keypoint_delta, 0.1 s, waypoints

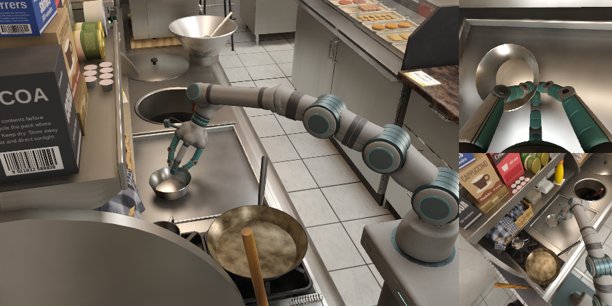R -191 929 1260, -47 83 -31, 9 39 92, 7, tips 0 -14 180, 9 6 179, -13 8 180. Camera 1840, 0 57 82, 100 0 0

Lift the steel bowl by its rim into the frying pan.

R500500500501503506499497494t500518489i479487484m522487484
